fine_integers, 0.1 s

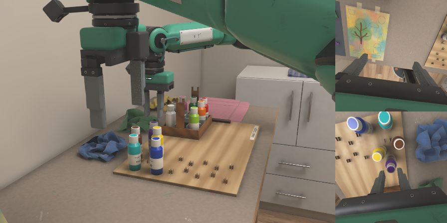R 640 -1 954, 0 0 -100, 100 0 0, 30. L 509 408 1099, 0 0 -100, 0 -100 0, 110. Base. Camera 264 827 1242, 35 -89 -30, -93 -37 -1
63968,-105,95449,22201,22197,-5,2988,50945,40815,109931,31395,14,-37,11000,0,0,0

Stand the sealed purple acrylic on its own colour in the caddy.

63939,-69,94114,22199,22198,-6,3588,50935,40831,109927,31405,14,-22,11000,8,14,-1
